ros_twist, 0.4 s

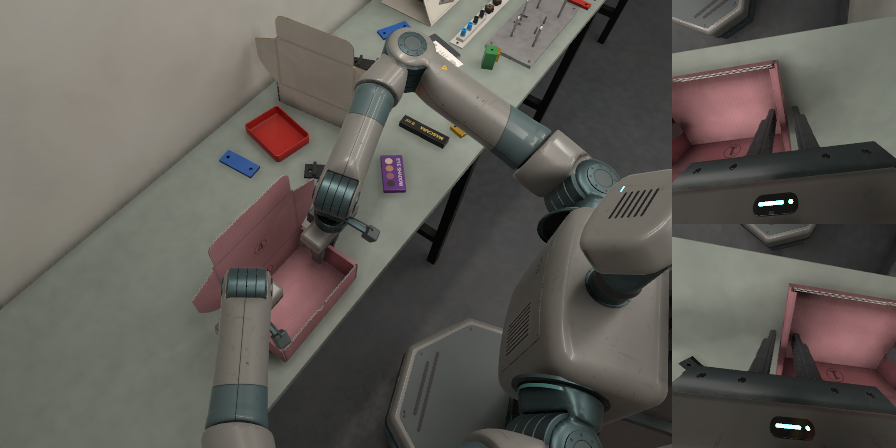R 536 -58 832, 13 -5 -99, 32 95 0, 30. L 609 160 832, 13 -4 -99, 32 95 0, 30. Base. Camera 345 426 1825, 16 -49 -86, -94 -33 1

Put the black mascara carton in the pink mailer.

right_twist: {linear: {x: -0.001, y: 0.000, z: 0.013}, angular: {x: 0.00, y: 0.00, z: 0.00}}
right_gripper: {position: 0.030}
left_twist: {linear: {x: 0.000, y: 0.000, z: 0.014}, angular: {x: 0.00, y: 0.00, z: 0.00}}
left_gripper: {position: 0.030}
cmd_vel: {linear: {x: 0.000, y: 0.000}, angular: {z: 0.000}}
